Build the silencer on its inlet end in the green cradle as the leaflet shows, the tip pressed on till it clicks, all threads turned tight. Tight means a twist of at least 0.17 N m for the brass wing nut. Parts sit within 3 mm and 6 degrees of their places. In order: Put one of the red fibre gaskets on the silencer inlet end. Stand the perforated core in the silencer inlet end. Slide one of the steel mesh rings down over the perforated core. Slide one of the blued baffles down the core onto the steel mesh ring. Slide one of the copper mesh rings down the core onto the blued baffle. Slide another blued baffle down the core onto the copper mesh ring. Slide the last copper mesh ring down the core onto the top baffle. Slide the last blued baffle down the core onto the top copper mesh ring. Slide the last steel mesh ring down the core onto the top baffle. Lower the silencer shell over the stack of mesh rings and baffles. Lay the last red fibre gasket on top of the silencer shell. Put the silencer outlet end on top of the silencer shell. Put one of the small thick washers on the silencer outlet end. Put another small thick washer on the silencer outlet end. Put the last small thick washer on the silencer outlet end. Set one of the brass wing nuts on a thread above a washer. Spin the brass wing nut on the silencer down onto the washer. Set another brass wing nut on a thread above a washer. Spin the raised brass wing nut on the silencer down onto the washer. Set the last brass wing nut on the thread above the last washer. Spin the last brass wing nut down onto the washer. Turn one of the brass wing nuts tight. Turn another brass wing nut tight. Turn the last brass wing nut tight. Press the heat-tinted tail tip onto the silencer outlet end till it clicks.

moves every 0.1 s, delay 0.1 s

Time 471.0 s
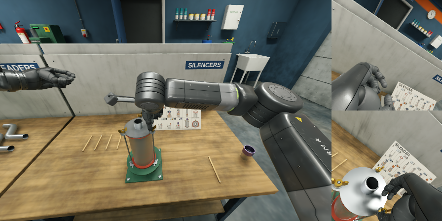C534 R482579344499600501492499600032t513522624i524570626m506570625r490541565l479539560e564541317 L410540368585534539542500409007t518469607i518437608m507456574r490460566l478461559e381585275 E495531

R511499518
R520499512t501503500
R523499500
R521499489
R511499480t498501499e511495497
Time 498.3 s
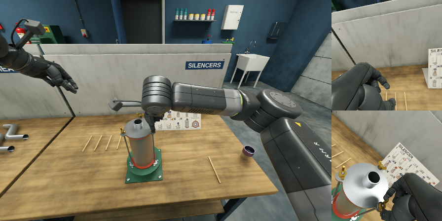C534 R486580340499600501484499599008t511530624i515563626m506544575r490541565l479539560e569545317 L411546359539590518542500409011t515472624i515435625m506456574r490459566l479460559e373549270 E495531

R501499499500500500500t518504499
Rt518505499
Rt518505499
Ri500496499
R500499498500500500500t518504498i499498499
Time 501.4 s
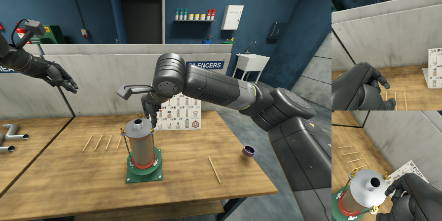C534 R485570339500600499452501588035t515515626i516583628m505548598r490541565l479539559e574544316 L411546359539590518542500409011t515472624i515435625m506456574r490459566l479460559e373549270 E495531

Rt500479497i506515497m502549517
Rt500489498i503510498m503525503
Ri502504499m502512499
Ri501502499
R505500501t500506502i500493501m500495500
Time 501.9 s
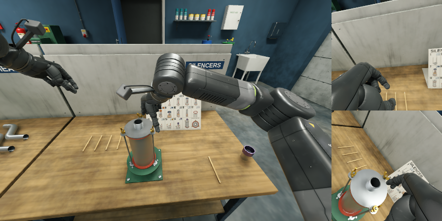C534 R485570339500600499452501588096t515488623i524603625m507606625r490541565l479539559e574544316 L411546359539590518542500409011t515472624i515435625m506456574r490459566l479460559e373549270 E495531

R513503504500499500500t500511501i500489500m500488500
R523506508500497500500t500513501m500488500e522507495
R534509513501496500500t500504500m500496500e533510491
R542512516501495500500t500503500i500501499m500497500e537514488
R547515518500495500500t500503500i500499500e540519485
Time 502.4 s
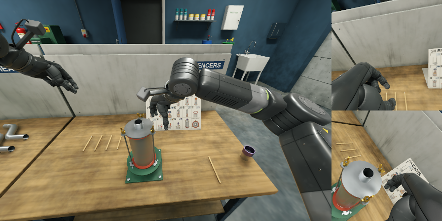C534 R496573344500600500448500585078t515499625i524592625m506594625r490541565l479539559e583546313 L411546359539590518542500409011t515472624i515435625m506456574r490459566l479460559e373549270 E495531

R549515520500495500500t500509501i500497501m500495500r500500499l500501499e540519482
R550516520500495500500t500499500i500499500m500499500r500500501l500501500e539516479
R550515520500494500500t500499500l500500501
R551516520500494500500
R551516521500495500500
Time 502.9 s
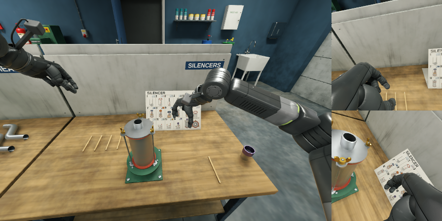C534 R524583355500600500439500579074t515502625i524591625m506591625r490541566l479539560e606557301 L410546359539590518542500409011t515472624i515435625m506456574r490459566l479460559e373549270 E495531

R550516520500495500500
R549515520500495500500
R549516520500495500500
R550516520501494500500
R550516518501494500500e511504488
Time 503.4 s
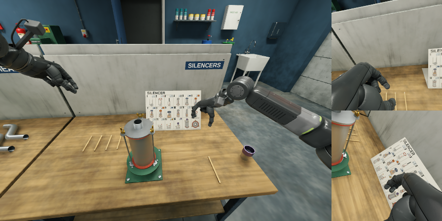C534 R547591365500600499432500574074t515502625i524591625m506591625r490541566l479539560e614562293 L410546359539590518542500409011t515472624i515435625m506456574r490459566l479460559e373549270 E495531

R550518516501495499500l500500499
R550520512500495499500
R549521508500495500500
R550523504500495500500
R549524499501495500500
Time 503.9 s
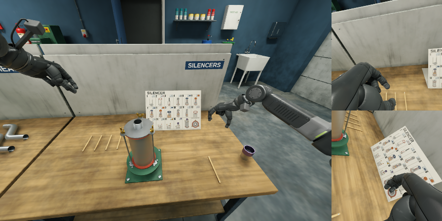C534 R576603372500600500425500566074t515502625i524591625m506591625r490541566l479539559e619566286 L410546359539590518542500409011t515472624i515435625m506456574r490459566l479460559e373549270 E495531

R548526494501495500500
R547527490500495499500
R545528486500495499500e509503485
R544529483500495500500
R543529481500496500500
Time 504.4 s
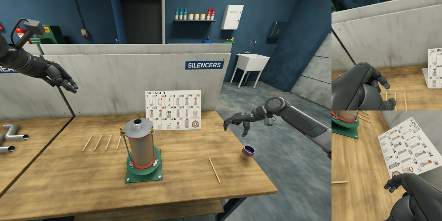C534 R600618367500600500419500559074t515502625i524591625m506591625r490541566l479539559e624569278 L410546359539590518542500409011t515472624i515435625m506456574r490459566l479460559e373549270 E495531

R541528481500496500500
R537525483500496499500
R530521486500497499500
R523516489500498500500
R514509493
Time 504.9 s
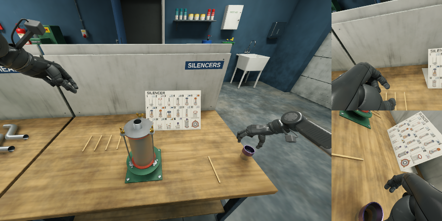C534 R618630359500600500416499554074t515502625i524591625m506591625r490541566l479539559e626573274 L410546359539590518542500409011t515472624i515435625m506456574r490459566l479460559e372549270 E495531

R506503496500499499500
hold
hold
hold
hold
hold
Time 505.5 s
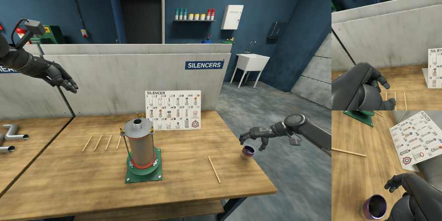C534 R619632358500600500415500553074t515502625i524591625m506591625r490541566l479539559e626573274 L410546359539590518542500409011t515472624i515435625m506456574r490459566l479460559e373549270 E495531

R498498499
hold
R499499499
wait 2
R499504499500500501500
R498511498
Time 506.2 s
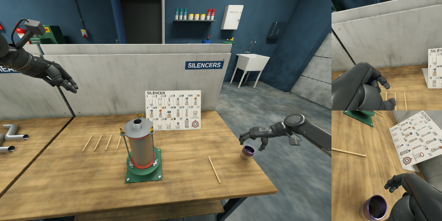C534 R619632358500600500415500553074t515502625i524591625m506591625r490541566l479539559e626573274 L410546359539590518542500409011t515472624i515435625m506456574r490459566l479460559e373549270 E495531

R498517498
R498518498
R499516499
R500512499
R500507499
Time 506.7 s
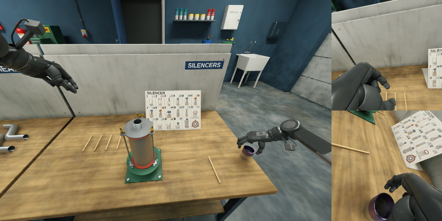C534 R619640358499600500415499553074t515502625i524591625m506591625r490541566l479539559e625576274 L410546359539590518542500409011t515472624i515435625m506456574r490459566l479460559e373549270 E495531

R499502499
hold
hold
Rt500503500i500495500m500495500
hold
Ri500495500m500495500
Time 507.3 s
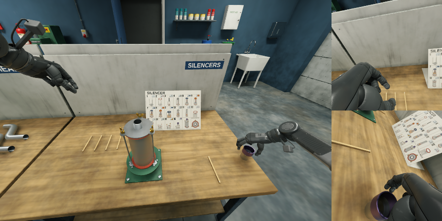C534 R619642358500600500415500553070t515504625i524588625m506589625r490541566l479539559e624577275 L410546359539590518542500409011t515472624i515435625m506456574r490459566l479460559e373549270 E495531

Rt500503500i500495500m500495500
Ri500495500m500495500
Rt500503500i500495500m500495500
Rt500503500i500495500m500495500
Ri500495500m500495500
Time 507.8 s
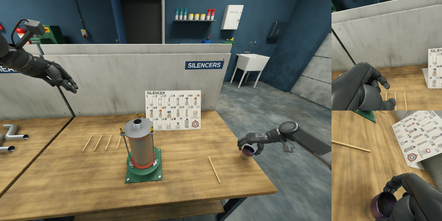C534 R619642358500600500415500553058t515508625i524580625m506581625r490541566l479539559e624577275 L410546359539590518542500409011t515472624i515435625m506456574r490459566l479460559e373549270 E495531

Rt500503500i500495500m500495500
Rt500503500i500495500m500495500
Rt500498500i500495500m500495500
Rt500501500i500499500m500499500
Rt501518498i499493499m500493498r500500498l500500499
Rt502536493i499486497m499486495r500500497l501500497
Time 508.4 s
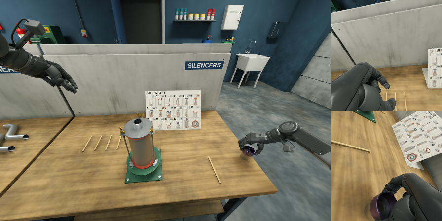C534 R619642358500600500415499553052t515507625i524574626m506574626r490541566l479539559e624577275 L410546359539590518542500409011t515472624i515435625m506456574r490459566l479460559e373549270 E495531

Rt503546487i498479494m499480492
Rt503543488r500500497l501501497
Rt504545486i497476493m500476491r500500497
Rl500500498
Rr500500497l500500498
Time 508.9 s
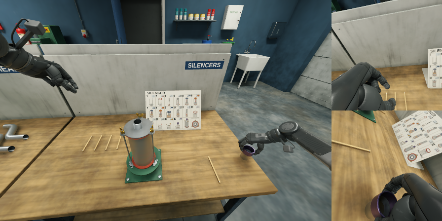C534 R619642358500600500415500553047t515512625i524573625m507574625r490541562l479540555e624577275 L410546359539590518542500409011t515472624i515435625m506456574r490459566l479460559e373549270 E495531

hold
Rr499500497l500501498
R499497499
R499489499
R498479499t504546485r500501498l500501499
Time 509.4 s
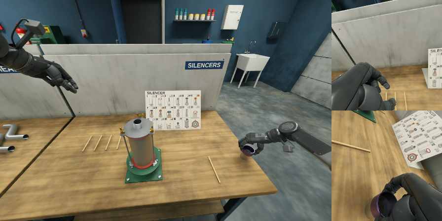C534 R618641358500600500415500553047t515512625i524573625m507574625r490540558l478541552e624577274 L410546359539590518542500409011t515472624i515435625m506456574r490459566l479460559e372549270 E495531

R488470498
R476464497500499500500e508483492
R464462496500497500500r500502499
R457463495500496500500
R453464495500496500500
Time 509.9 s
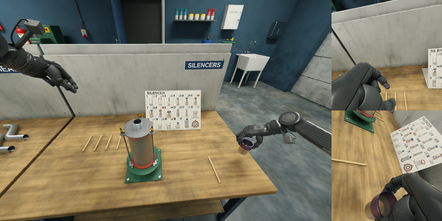C534 R608626357500600500414500551046t515512625i524573625m507574625r490542556l478542551e627571271 L410546359539590518542500409011t515472624i515435625m506456574r490459566l479460559e372549270 E495531

R454464496500497500500
R455465496500497500500
R454464496500497501500
R453464495500497501500
R454464495500496500500
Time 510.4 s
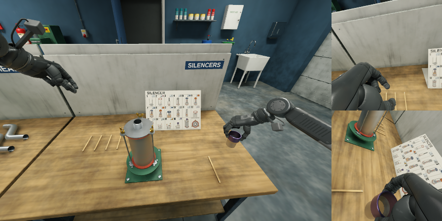C534 R584608355500600500411500546046t515512625i524573625m507574625r490543556l478542551e627567272 L410546359539590518542500409011t515472624i515435625m506456574r490459566l479460559e373549270 E495531

R454465495500496500500e491491518
R454464495500497501500
R454464495500497501500
R455465495500496500500
R454465496500496500500
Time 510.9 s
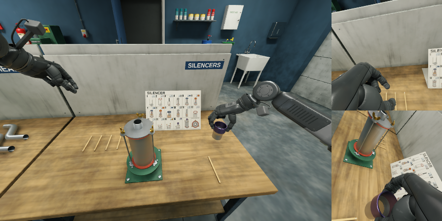C534 R560591353500600500409500540046t515512625i524573625m507574625r490543556l478542551e623564282 L410546359539590518542500409011t515472624i515435625m506456574r490459566l479460559e373549270 E495531

R455465496500497500500
R455465495500497500500
R455464495500497500500e475483526
R455465495500497501500t505545485i497476493l500500499e472481526
R455465495500496501500e470480525
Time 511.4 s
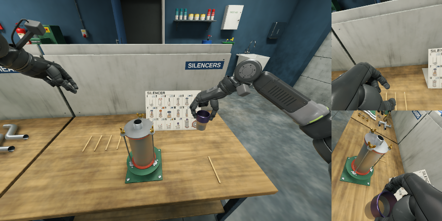C534 R537574352500600500406500535046t515512625i524573625m507574625r490543556l478542551e611558296 L410546359539590518542500409011t515472624i515435625m506456574r490459566l479460559e373549270 E495531

R455466495500496500500
R454466495501497500500
R451470495501497500500
R450477495500496500500
R448485494500496500500
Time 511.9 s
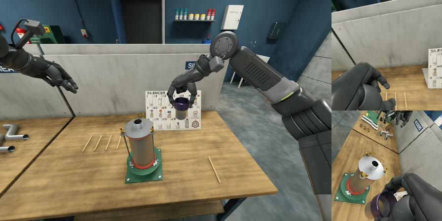C534 R512557350500600500404500529046t516512624i524573625m507574625r490543556l478542551e594548308 L411546359539590518542500409011t515472624i515435625m506456574r490459566l479460559e373549270 E495531

R446492494500496501500e459486514
R445499494501496501500
R447504495501496501500
R452508495500496500500
R457508496500497500500
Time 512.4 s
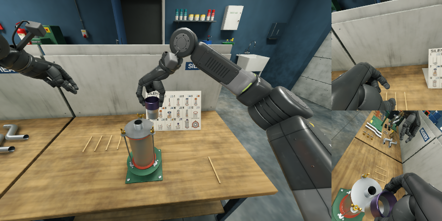C534 R484557348500600500402500521046t516512624i524573625m507574625r490543556l478542551e573543316 L411547359539590518542500409011t515472624i515435625m506456574r490459566l479460559e373549270 E495531

R467506496501498500500
R478503497501498501500
R490500497
R498499498
hold
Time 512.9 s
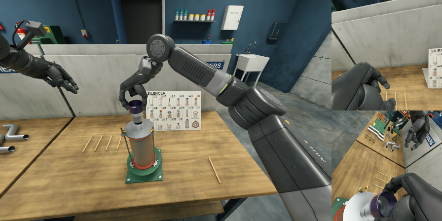C534 R470560347500600500402500518046t516512624i524573625m507574625r490543556l478542551e560543318 L411547359539590518542500409011t515472624i515435625m506456574r490459566l479460559e373549270 E495531

hold
R501498499
hold
hold
R503498499
hold
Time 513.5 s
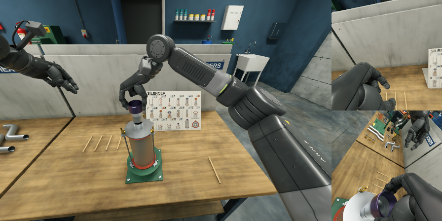C534 R470560347500600500402500518046t516512624i524573625m507574625r490543556l478542551e560543318 L411547359539590518542500409011t515472624i515435625m506456574r490459566l479460559e373549270 E495531

hold
hold
hold
R501500498
R501502497
R501504497
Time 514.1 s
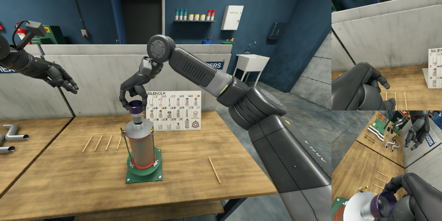C534 R470560347500600500402500518046t516512624i524573625m507574625r490543556l478542551e560543318 L411547359539590518542500409011t515472624i515435625m506456574r490459566l479460559e373549270 E495531

R501504498499501500500
R501504498
R501504498500500500500
R501504498
R501504499
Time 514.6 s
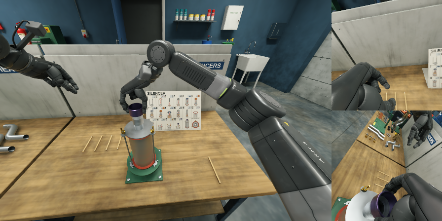C534 R470563346500600500402500518046t516512624i524573625m507574625r490543556l478542551e561546318 L411547359539590518542500409011t515472624i515435625m506456574r490459566l479460559e373549270 E495531

R501504499e501500500
R502504499
R502503499
R501503498
R502505498
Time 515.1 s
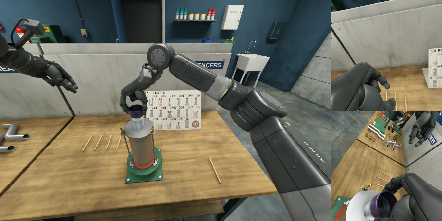C534 R470565346500600500402500518046t516512624i524573625m507574625r490543556l478542551e562545318 L411546358539590518542500409011t515472624i515435625m506456574r490459566l479460559e373549270 E495531

R502506499
R502507500
R501507499
R502506499
R502507498
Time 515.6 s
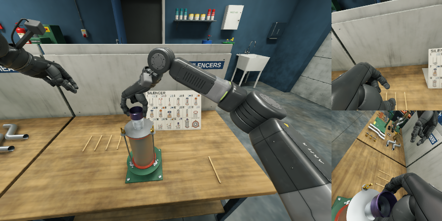C534 R470567347499600500402499518046t516512624i524573625m507574625r490543556l478542551e562547318 L411546359539590518542500409011t515472624i515435625m506456574r490459566l479460559e373549270 E495531

R502509499
R502511499
R502512499
R502514499
R502512499
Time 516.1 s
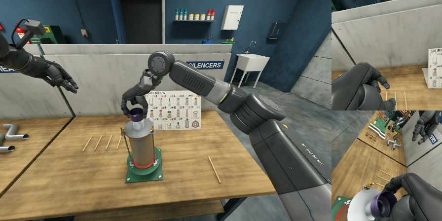C534 R470569347499600500402499518046t516512624i524573625m507573625r490543556l478542551e562548318 L411546359539590518542500409011t515472624i515435625m506456574r490459566l479460559e373549270 E495531

R502510499
R502512498
R502513498
R501499500500500500500
R501499499499500499500t504546486
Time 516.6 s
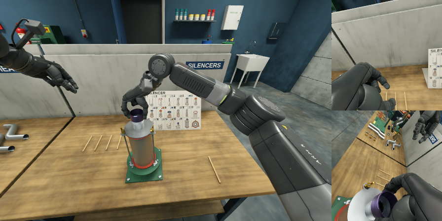C534 R470570347499600500402499519046t516512624i524573625m507574625r490543556l478542551e562549319 L411546359539590518542500409011t515472624i515435625m506456574r490459566l479460559e373549270 E495531

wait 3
R502500498
hold
R502498498
R502496498
R502495498
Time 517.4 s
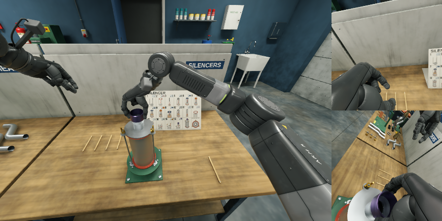C534 R470570346500600499402500519046t516512624i524573625m507574625r490543556l478542551e563549318 L411546358539590518542500409011t515472624i515435625m506456574r490459566l479460559e373549270 E495531

hold
hold
R502498498
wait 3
Rt502538491i498481495m499481494
Rt501515499i499493499m499492499
Rt500499500i500501500m500501500
Rt500499500i500501500
Rt500499500i500501500m501501500
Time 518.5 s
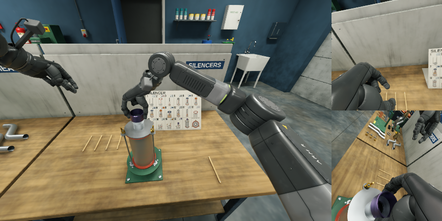C534 R470570346499600500402500519050t515510624i524575626m507575626r490543556l478542551e563549318 L411546358539590518542500409011t515472624i515435625m506456574r490459566l479460559e373549270 E495531

R501499499t500498500i500501500m500501500
Rt500496500i500504500m500504500r500500501l500500501
Rt500495499i499511499m500511499r500498504l500499503
Rt500495500i499512500m500511500r500499503l501497504
Rt500498500i500508500r500498506l501499504
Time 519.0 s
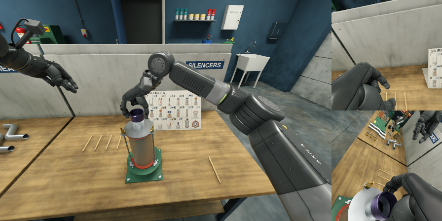C534 R470570347500600499402500519063t515505624i524583625m507584625r490542558l478541553e562549318 L411546359539590518542500409011t515472624i515435625m506456574r490459566l479460559e373549270 E495531

Rr500500504l501500502
Rt500502500r500500504l500500502
Rr500500502l500500502
Rr500500502
Rr500500502l500500502
hold
Rr500499501
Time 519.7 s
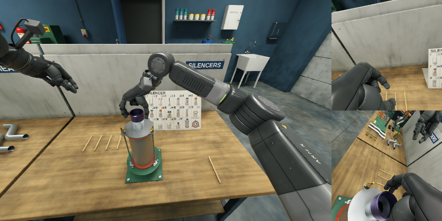C534 R470570347500600499402500519068t515505624i524588625m507588626r490541566l478539558e562549318 L411546359539590518542500409011t515472624i515435625m506456574r490459566l479460559e373549270 E495531

Rl501500501
R502495499
R502486498
R501476497
R501468495
R502467486
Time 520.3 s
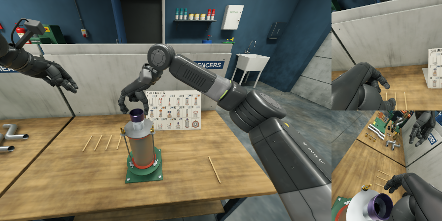C534 R470562346500600499402500519068t515505624i524588625m507588626r490540566l479539559e561544318 L411546359539590518542500409011t515472624i515435625m506456574r490459566l479460559e373549270 E495531

R504473471
R505481458e511486496
R506486451
R506489450
R506492450
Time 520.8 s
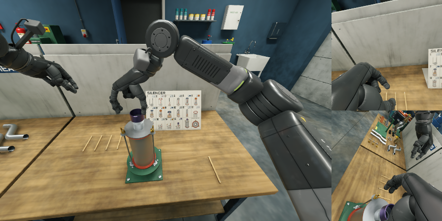C534 R472552328500600500402500519068t515505624i524588625m507588626r490540566l479539559e565539316 L411546359539590518542500409011t515472624i515435625m506456574r490459566l479460559e373549270 E495531

R505493453
R505495458
R504495465e501491497
R504496474e500491497
R503497483e500494498
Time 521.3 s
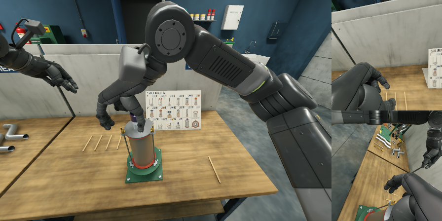C534 R474550307500600500402500519068t515505624i524588625m507588626r490540566l479539559e568534315 L411546359539590518542500409011t515472624i515435625m506456574r490459566l479460559e373549270 E495531

R502498492e499497499
Re500500500
hold
hold
hold
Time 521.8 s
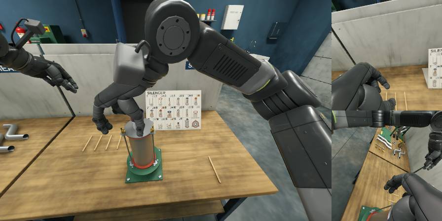C534 R474549304500600500402500519068t515505624i524588625m507588626r490540566l479539559e568533314 L411546359539590518542500409011t515472624i515435625m506456574r490459566l479460559e373549270 E495531

hold
hold
hold
hold
hold
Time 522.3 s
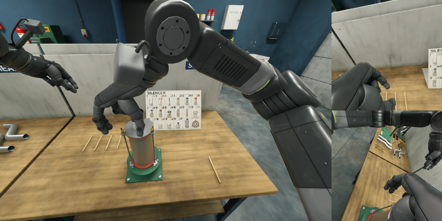C534 R474549304500600500402500519068t515505624i524588625m507588626r490540566l479539559e568533314 L411546359539590518542500409011t515472624i515435625m506456574r490459566l479460559e373549270 E495531

hold
hold
hold
hold
hold
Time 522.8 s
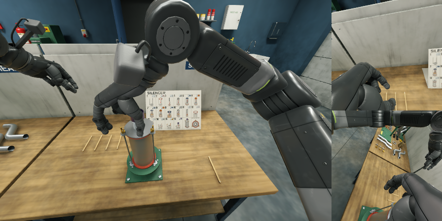C534 R474549304500600500402500519068t515505624i524588625m507588626r490540566l479539559e568533314 L411546359539590518542500409011t515472624i515435625m506456574r490459566l479460559e373549270 E495531

done
